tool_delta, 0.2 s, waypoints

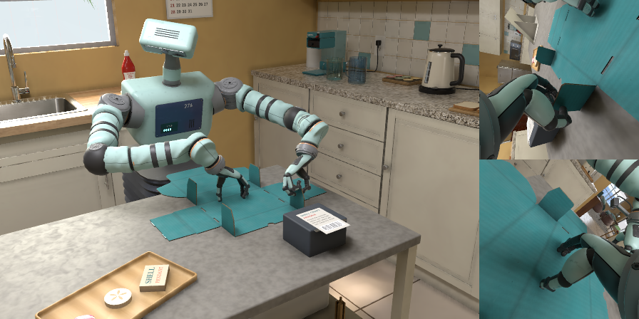R -42 588 1280, 0 100 0, 93 0 37, 62, tips 13 2 105, 17 77 105, 3 77 105. L 158 551 1194, 22 91 -36, 85 0 52, 10, tips 14 -23 90, 15 -56 92, 5 -36 62. Base. Camera 605, -1 34 94, 100 3 0

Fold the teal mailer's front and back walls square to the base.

R501500508500500500490t500505500i500497500m500498500 L500500503500500500501t500500500i500500500m500500500 B500500500
